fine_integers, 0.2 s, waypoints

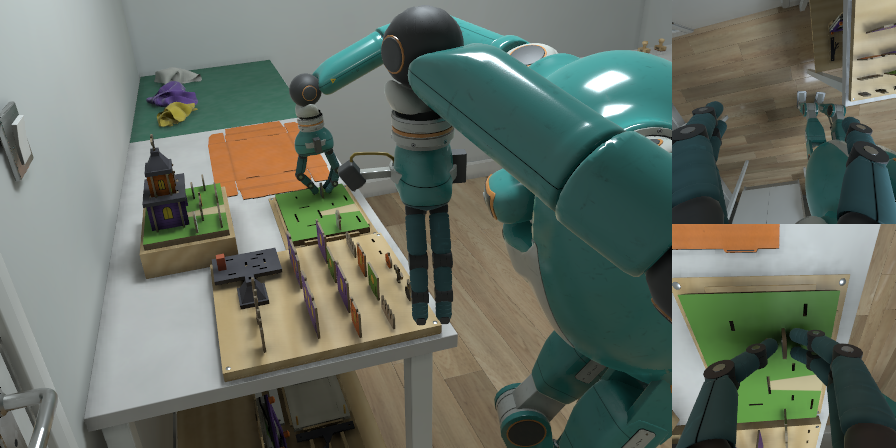R 485 -442 27, -6 2 -100, -96 -28 5, 13, tips 0 -16 145, 12 14 147, -12 14 147. L 329 308 272, 0 0 -100, 0 -100 0, 126, tips 0 75 145, 12 -74 147, -12 -74 147. Base. Camera 392 857 631, 4 -88 -48, -100 -1 -7
48461,-44245,2729,24956,-18702,-940,1315,0,-1582,14549,1152,1450,14667,-1151,1437,14688,32933,30766,27202,31393,-4,33,12610,0,7514,14544,1151,-7405,14655,-1151,-7405,14655,0,0,0

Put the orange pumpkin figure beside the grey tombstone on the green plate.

48462,-44244,4829,24959,-18709,-932,1309,0,-1508,14550,1152,1463,14662,-1151,1367,14689,32921,30772,27209,31392,-5,35,12610,0,7515,14544,1152,-7405,14655,-1151,-7405,14655,-14,-25,-1
